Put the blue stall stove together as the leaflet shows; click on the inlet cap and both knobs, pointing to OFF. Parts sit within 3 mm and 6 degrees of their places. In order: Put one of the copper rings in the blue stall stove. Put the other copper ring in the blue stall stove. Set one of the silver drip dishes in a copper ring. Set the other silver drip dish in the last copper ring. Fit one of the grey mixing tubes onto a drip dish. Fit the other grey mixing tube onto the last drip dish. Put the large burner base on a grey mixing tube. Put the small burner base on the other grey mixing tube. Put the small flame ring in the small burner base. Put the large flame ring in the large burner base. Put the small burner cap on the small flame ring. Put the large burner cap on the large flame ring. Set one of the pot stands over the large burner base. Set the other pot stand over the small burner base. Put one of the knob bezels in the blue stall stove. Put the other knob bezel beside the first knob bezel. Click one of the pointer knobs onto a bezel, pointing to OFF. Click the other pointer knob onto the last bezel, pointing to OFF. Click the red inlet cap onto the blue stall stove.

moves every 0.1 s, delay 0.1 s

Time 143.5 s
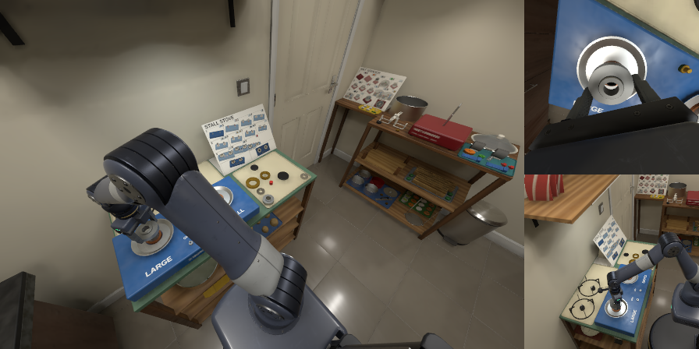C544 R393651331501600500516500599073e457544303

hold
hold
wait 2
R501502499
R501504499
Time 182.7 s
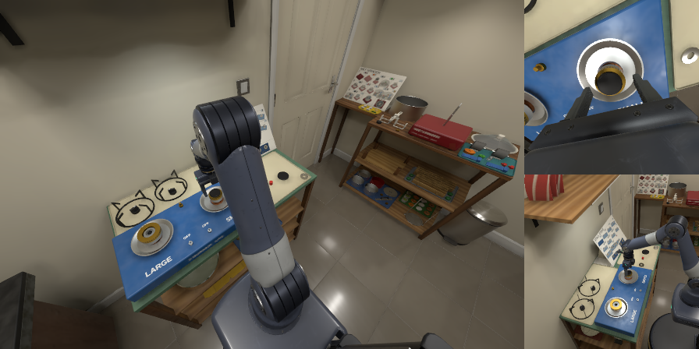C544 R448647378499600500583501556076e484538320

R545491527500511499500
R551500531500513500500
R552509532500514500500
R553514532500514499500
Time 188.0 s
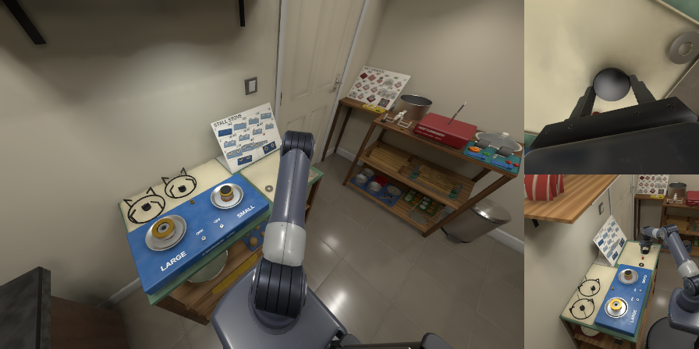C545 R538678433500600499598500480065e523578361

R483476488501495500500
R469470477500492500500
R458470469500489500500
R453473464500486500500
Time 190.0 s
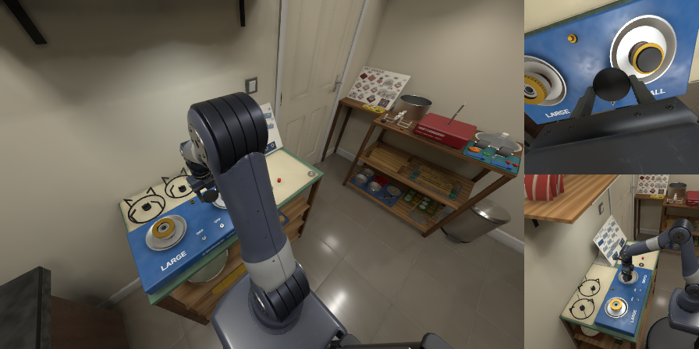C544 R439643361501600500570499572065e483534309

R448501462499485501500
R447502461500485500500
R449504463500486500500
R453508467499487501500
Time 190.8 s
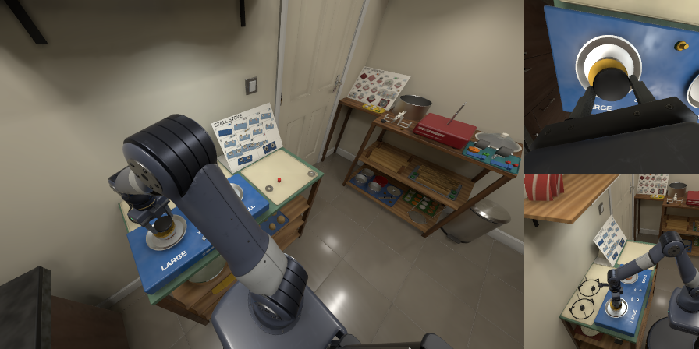C544 R404648336501600500541499591065e465540304

hold
hold
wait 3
R502499501
hold
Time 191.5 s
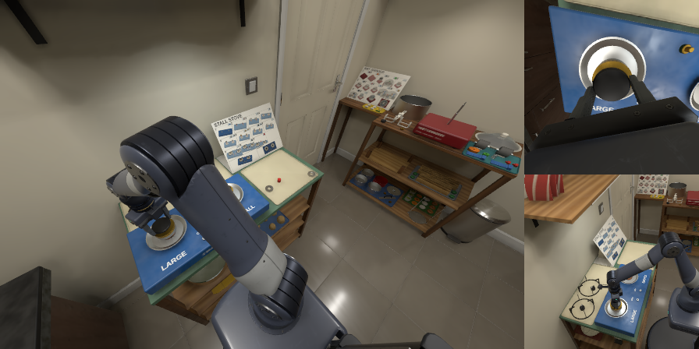C544 R404649336501600500541500591065e464540304

R502499501
hold
R501499500
hold
R500501500
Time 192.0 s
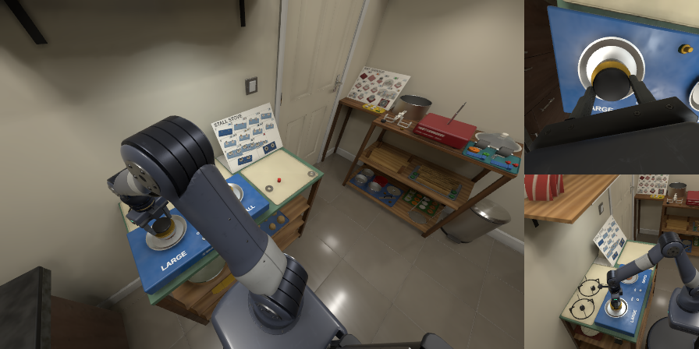C544 R404649336501600500541500591065e464540304

R500503500
R501503500
R501503500
R501503500
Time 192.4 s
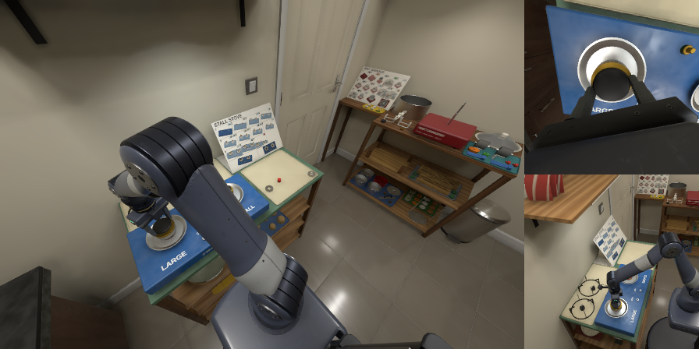C544 R404651336501600500541500591065e463541304

R501503500
hold
hold
hold
R501499500500500500512
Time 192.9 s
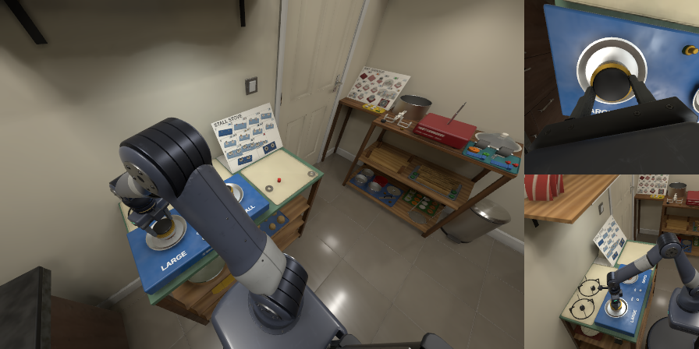C544 R404652336501600500541500591065e463541305

hold
hold
hold
R501495501
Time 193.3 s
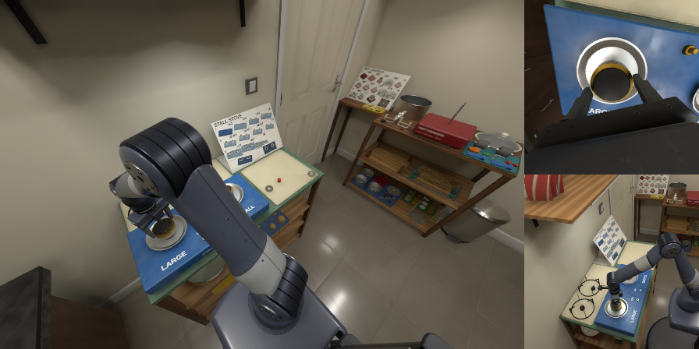C544 R404652336501600500541500591077e463541305

R499486502
R493481509500498500500
R484482519500495500500
R475492530500492500500
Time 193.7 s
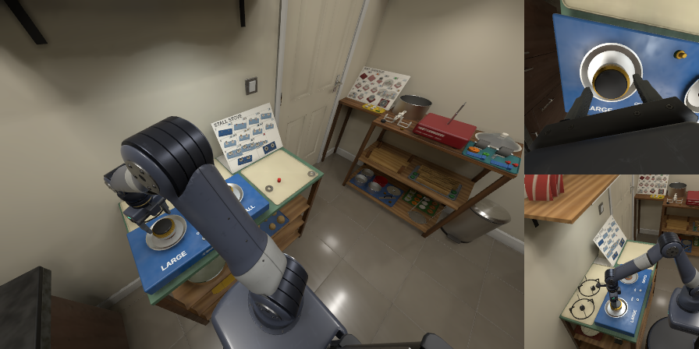C544 R400645340501600500538500593077e463541306

R467504539500490500500
R464514543500489500500
R463519545500488500500
R465521543500489501500
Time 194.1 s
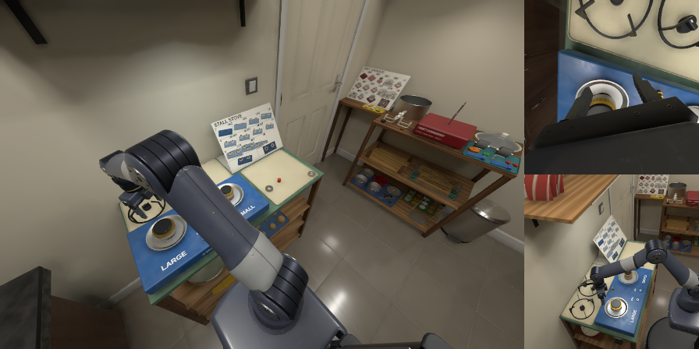C544 R385650358502600499522500598077e450556317

R466521541501490501500
R471517534501491501500
R481511523501494501500
R490506512501497501500
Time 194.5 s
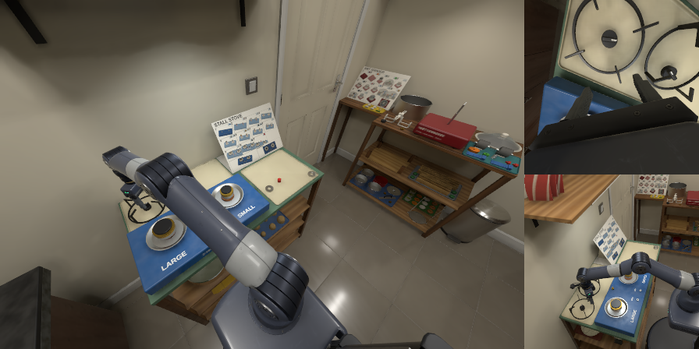C545 R372657373501600500509500600077e440577327

R496502504
R500500501500499500500
hold
hold
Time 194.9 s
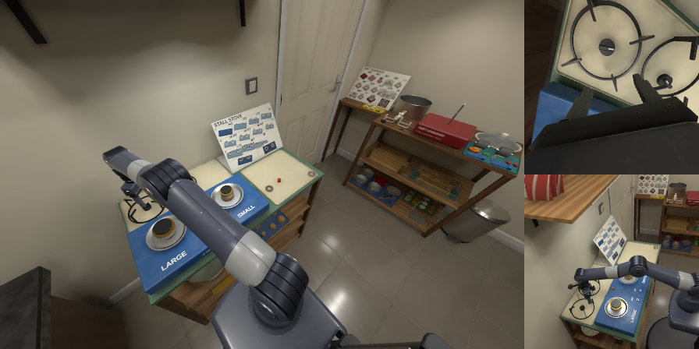C545 R371658374501600500508500600077e439579328

R502509501500501501460
R503519502500501501460
R503522502500500500460
R502519501500500500460
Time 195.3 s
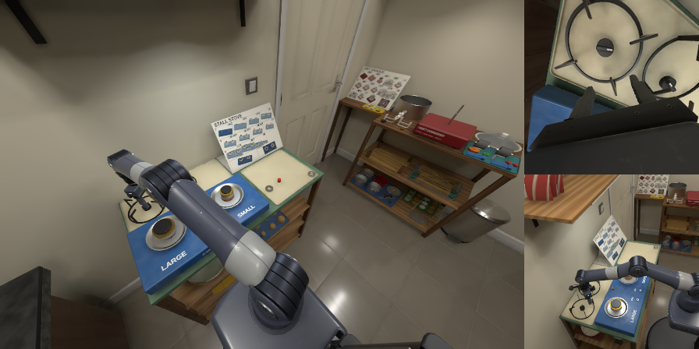C545 R371665375501600500508500600057e438582329

R502511500500500500463
hold
hold
hold
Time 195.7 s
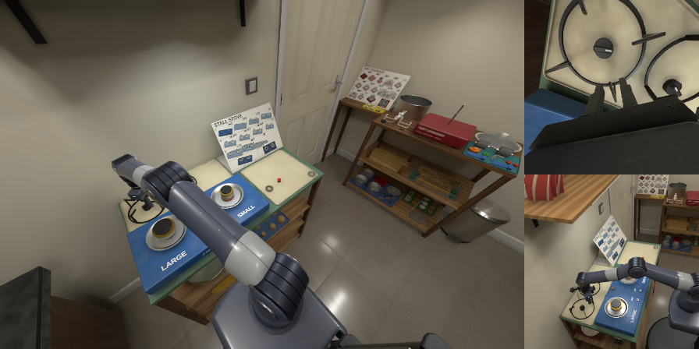C545 R372668375501600500508500600021e438583329

R501499500500500500479
hold
hold
hold
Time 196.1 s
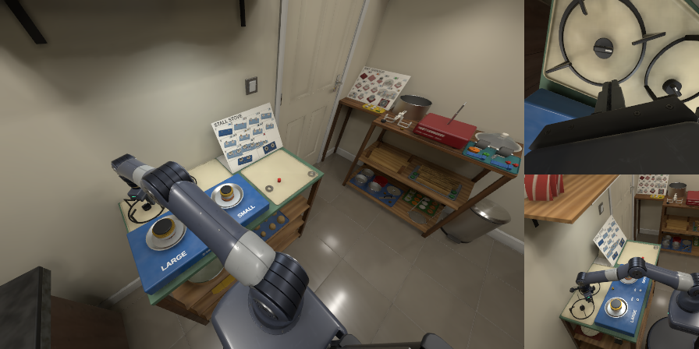C545 R372668375501600500508500600004e438583329

R501498499
R502490499
R504479497
R511464491
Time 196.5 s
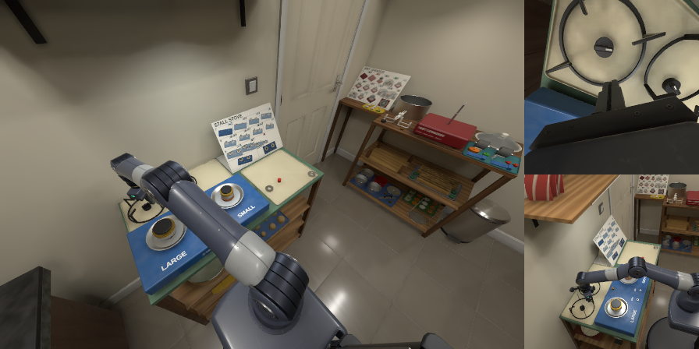C545 R372664374501600500508500600004e439580328

R519454484
R526450479
R530453475
R533457471
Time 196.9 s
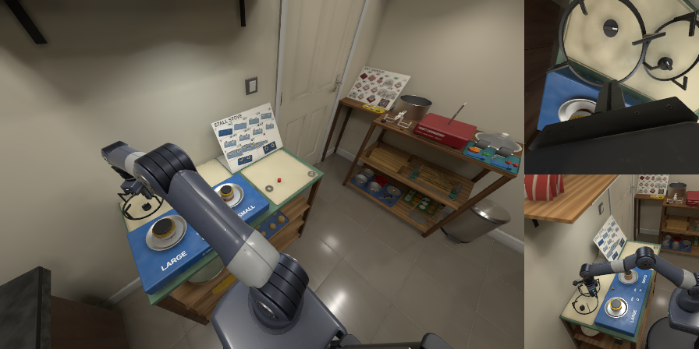C545 R382644366501600500508500600004e449559320

R537462468
R542470465
R544480463
R544493462
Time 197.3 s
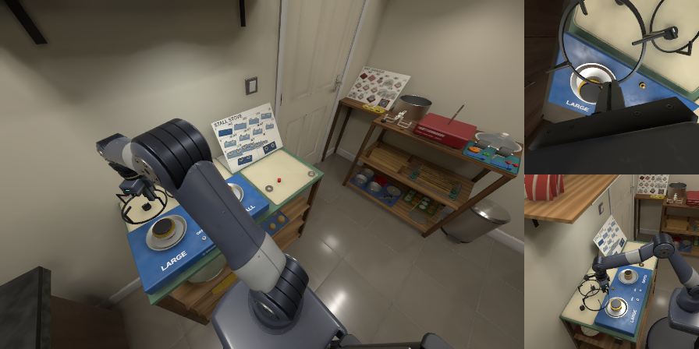C544 R399632351501600500508500600004e465541308

R544505463
R538520468
R530532475
R519529484
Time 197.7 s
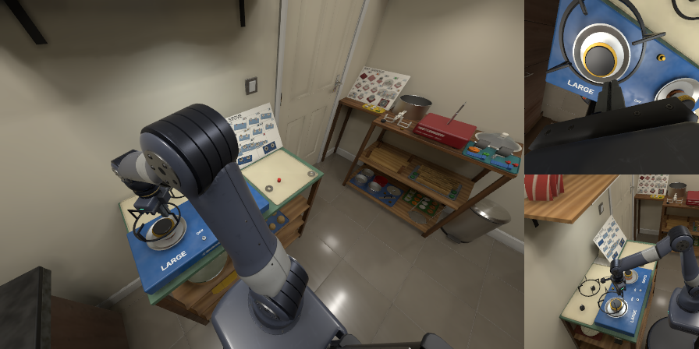C544 R415640337501600500508500600004e475534301

R511519491
R505508496
R502502499
hold
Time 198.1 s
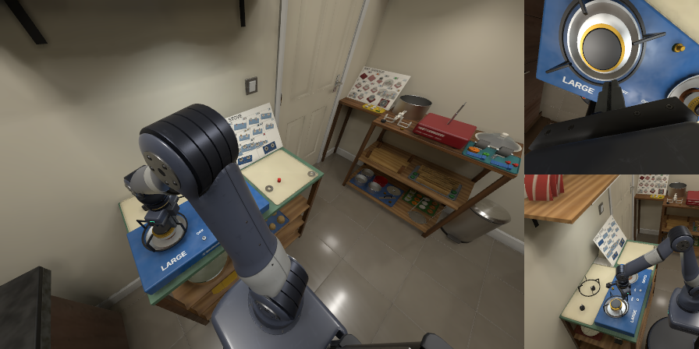C544 R418646335501600500508500600004e475534301

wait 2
R501501501
R500503501
R500504500
R501504500
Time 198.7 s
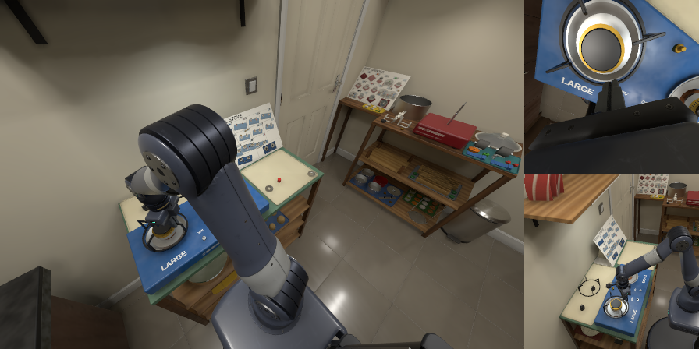C544 R418647335501600500508500600004e474535301

R501504500
R501504500
R501504500
R501504500
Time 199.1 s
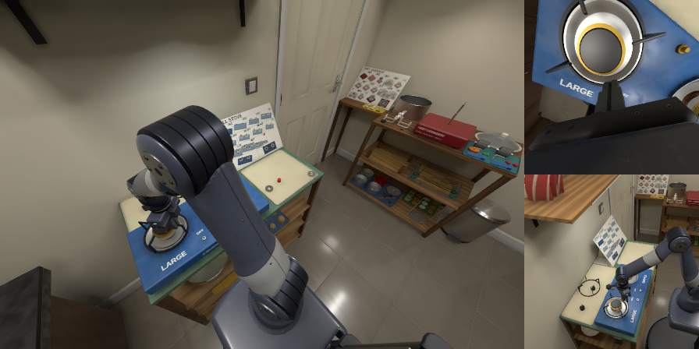C544 R418649335501600500508500600004e472535302

R501504500
R501504500
hold
R501500500
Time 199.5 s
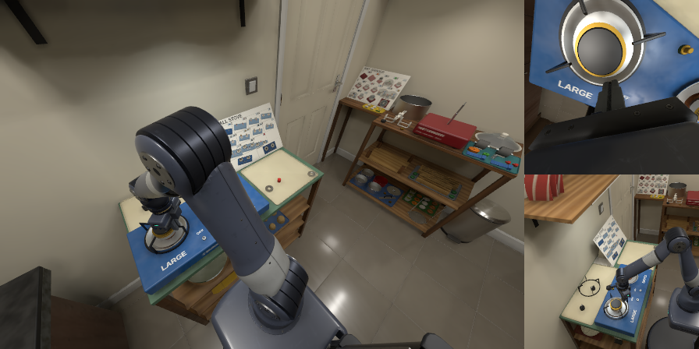C544 R418651335501600500508500600004e472536302

hold
hold
R501501500500500500517
hold
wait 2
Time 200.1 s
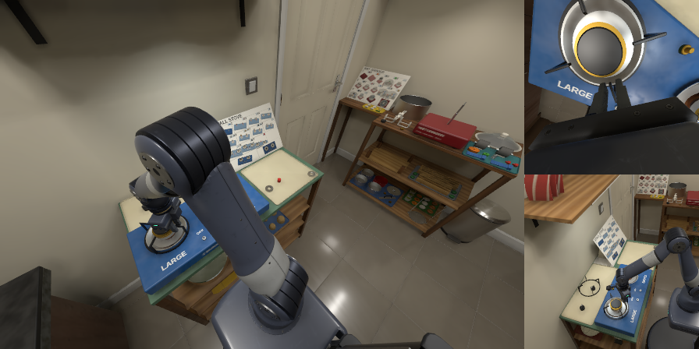C544 R418651335501600500508500600021e471536303

R501493500
R500483501
R499478508
R497479518
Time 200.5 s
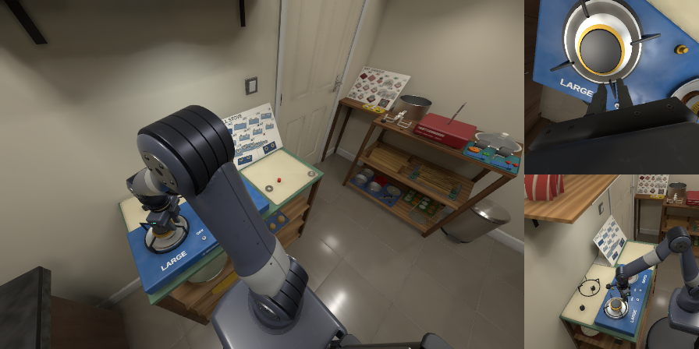C544 R417646336501600500508500600021e474535302

R494484533
R490491548
R488498558
R487504562
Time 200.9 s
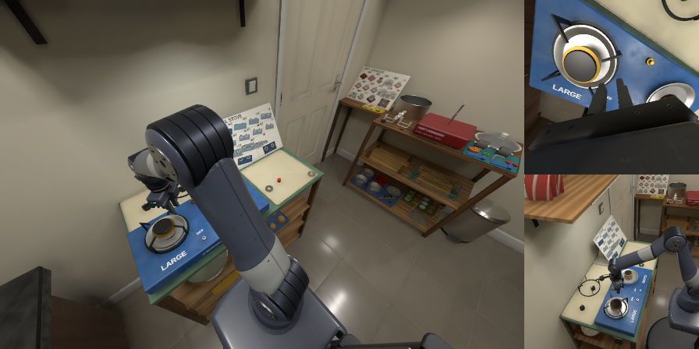C544 R413641355501600499508500600021e470539311

R488510562
R488515560
R488519560
R488520558
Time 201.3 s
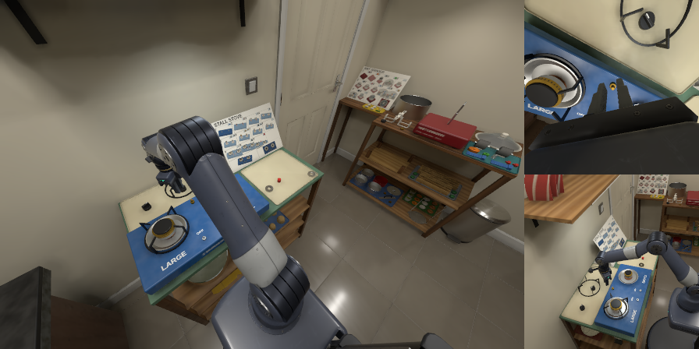C545 R407648382501600499508501600021e461554328

R488520557501500501500
R488520556
R490516547
R493511533
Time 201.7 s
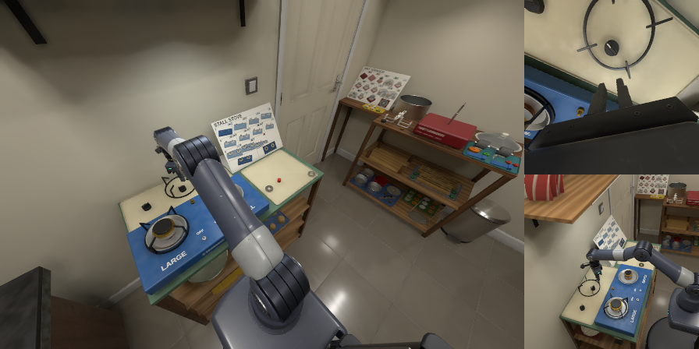C545 R402656405501600499508501600021e455576343

R496506519
R498502507
hold
hold
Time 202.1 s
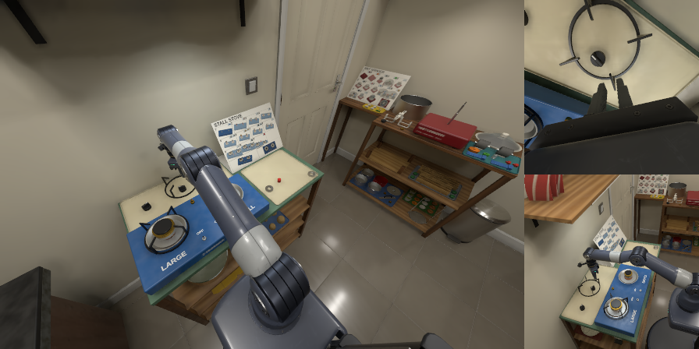C545 R401658411501600500508500600021e454583346

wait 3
R501499499
hold
R501499499
hold
hold
R501510499
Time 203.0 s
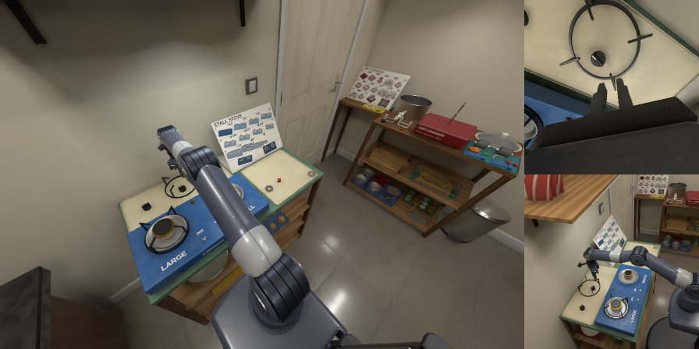C545 R401658410501600500508500600021e454583346

R501520500
R501524500
R501519500
R501511499
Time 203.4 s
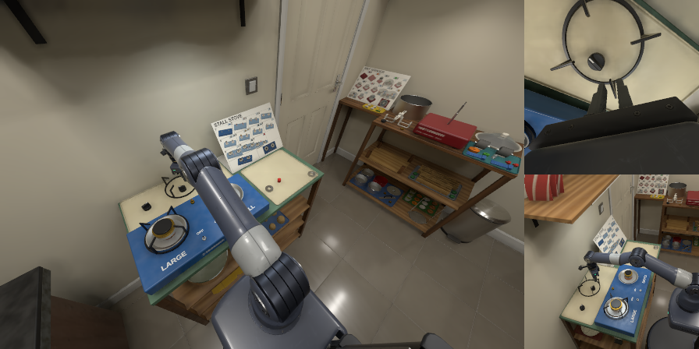C545 R401667410501600500508500600021e453586347

hold
hold
hold
R501499500500500500479
hold
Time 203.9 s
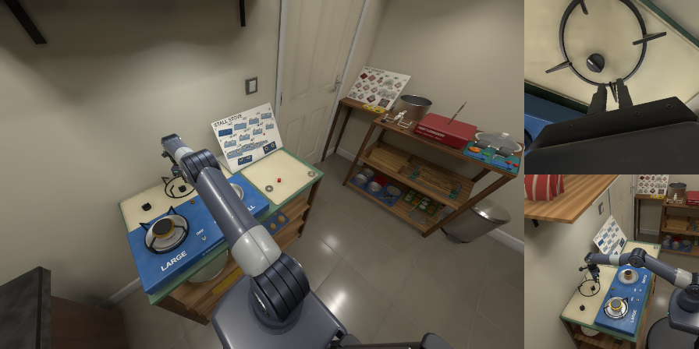C545 R401668410501600500508500600021e453586347

hold
hold
R501498499
R502490498
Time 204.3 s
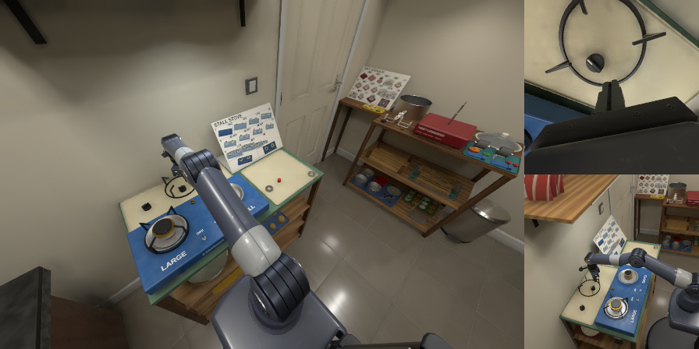C545 R401668410501600500508500600004e453586347

R506480497
R518470492
R530464487
R538460484
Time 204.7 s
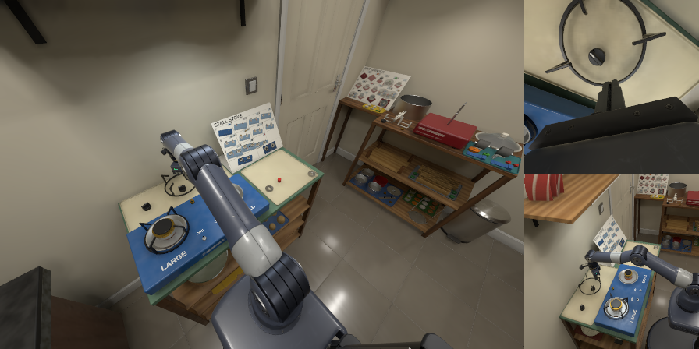C545 R406659408501600500508500600004e458573343

R542462482
R545465480
R547467479
R547469479
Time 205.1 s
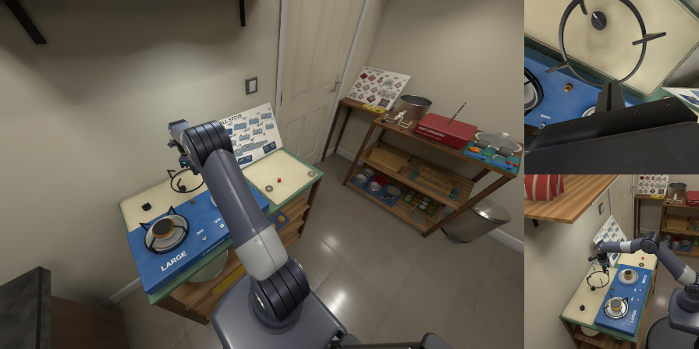C545 R424644400501600500508500600004e471552334

R548471479
R551477478
R552484477
R552496477
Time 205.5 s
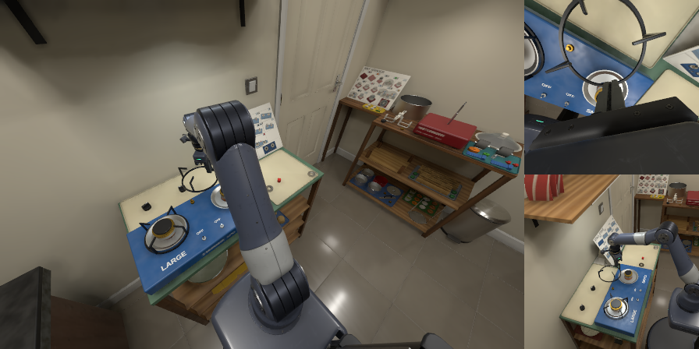C545 R446633391500600500508500600004e485538321

R550508478
R544522481
R535530485
R524527489
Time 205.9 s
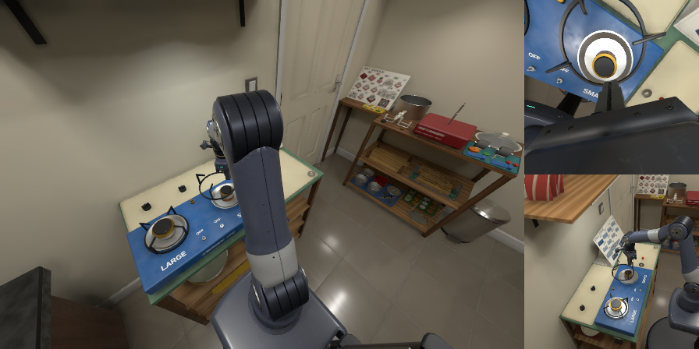C544 R465639382500600500508500600004e493534316

R514517493
R507508497
hold
hold
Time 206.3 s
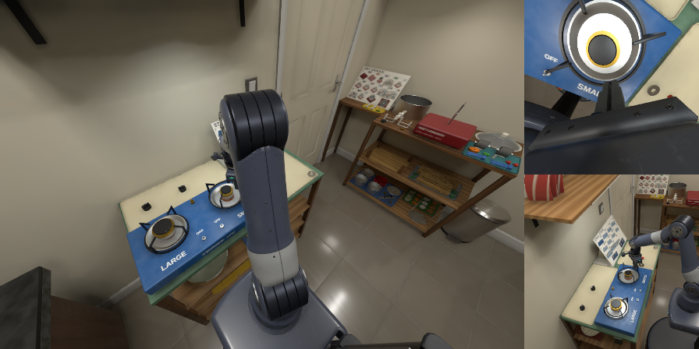C545 R471646379501600500508500600004e494534317

hold
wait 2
R499501500
R499503500
R499504500
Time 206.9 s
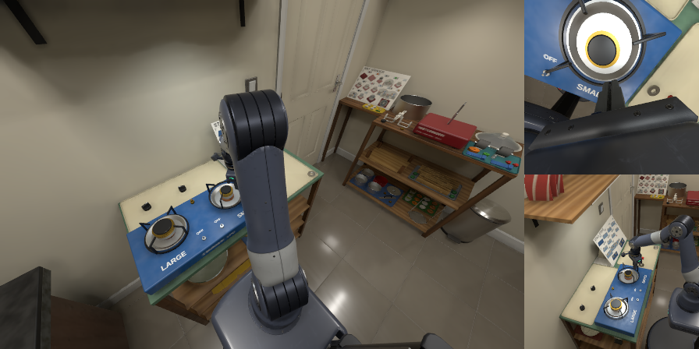C545 R471647380501600499508500600004e493535318

R500504500
R500504500
R501504500
R501504499
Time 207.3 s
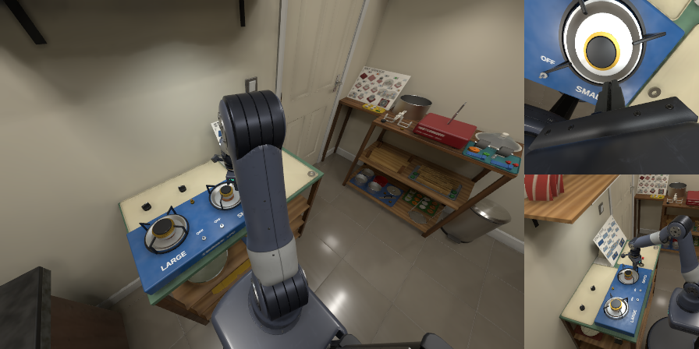C545 R471649380501600500508500600004e493535319

R501504499
R500504500
R500504500
hold
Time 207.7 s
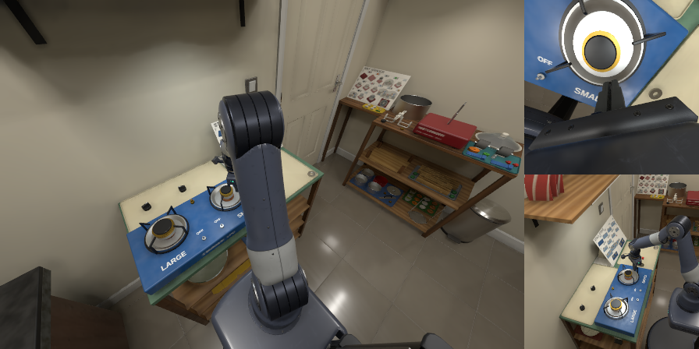C545 R471651380501600500508500600004e492536321

hold
R501501499500500500540
R501501499500500500540
R500500499500500500540
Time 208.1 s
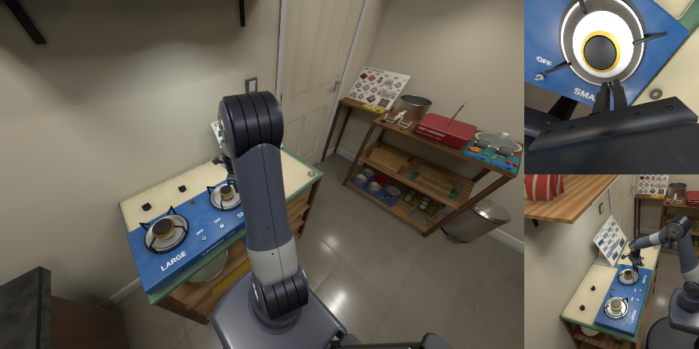C545 R471652380501600500508500600019e492536321

R500499499500500500534
hold
hold
hold
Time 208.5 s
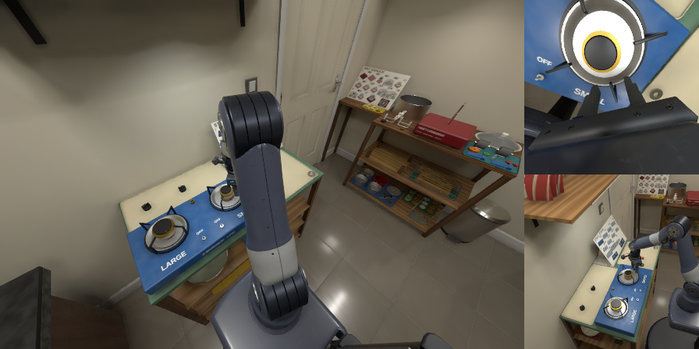C545 R471651380501600500508500600053e492536321

hold
R501498501
R505490503
R511482507
R519477513500499500500
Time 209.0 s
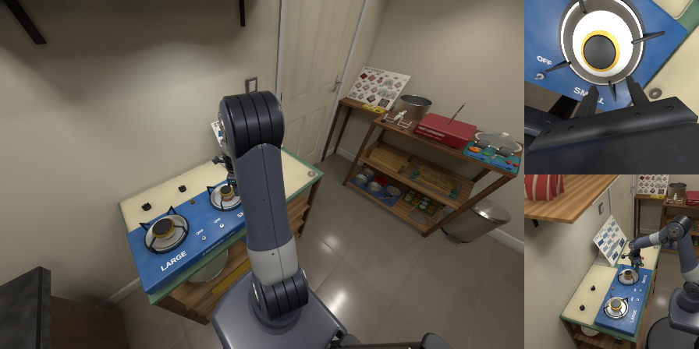C545 R472649381501600500508500600053e494535319

R527480520
R535498525500499500500
R539520528500498500500
R540535529
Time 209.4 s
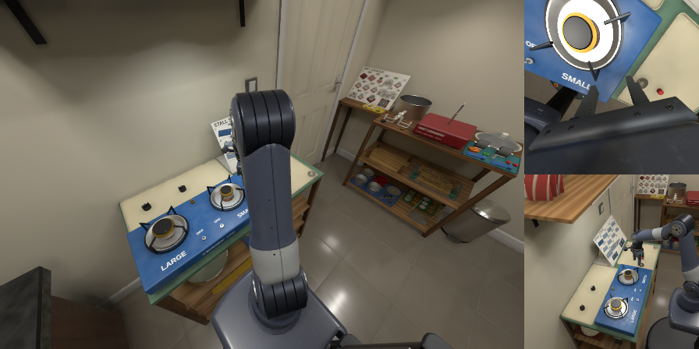C544 R485645390500600499506501600053e499537325

R539541528501499500500
R537543527501499500500
R533541524501499500500
R524532518501499500500
